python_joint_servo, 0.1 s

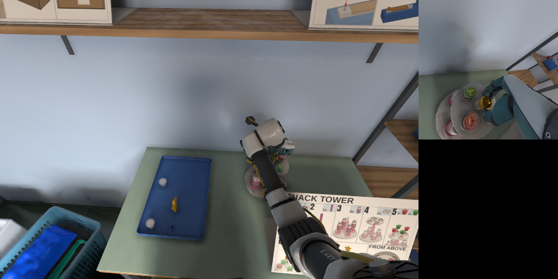R joints 22 20 82 -15 -89 65, 501 -467 194, 0 0 -100, 31 -95 0, 24, tips 10 27 124, 25 66 125, 6 67 125, -10 40 61, -21 40 55. Torso joints 454. Base. Head -20 43. Camera 82 -33 801, 68 -25 -69, -35 -94 0
arm.servo_j([0.389, 0.351, 1.434, -0.259, -1.559, 1.135])
arm.gripper.move(0.024)
arm.move_thumb(0.010, 0.027, 0.124)
arm.move_index(0.025, 0.066, 0.125)
arm.move_middle(0.006, 0.067, 0.125)
arm.move_ring(-0.010, 0.040, 0.061)
arm.move_little(-0.021, 0.040, 0.055)
torso.move(0.454)
base.move(0.000, 0.000, 0.000)
head.move(-0.352, 0.752)

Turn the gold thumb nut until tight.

arm.servo_j([0.476, 0.301, 1.309, -0.374, -1.663, 1.334])
arm.gripper.move(0.008)
arm.move_thumb(0.017, 0.040, 0.121)
arm.move_index(0.023, 0.057, 0.124)
arm.move_middle(0.006, 0.061, 0.123)
arm.move_ring(-0.010, 0.040, 0.059)
arm.move_little(-0.021, 0.040, 0.053)
base.move(0.000, 0.000, -0.001)
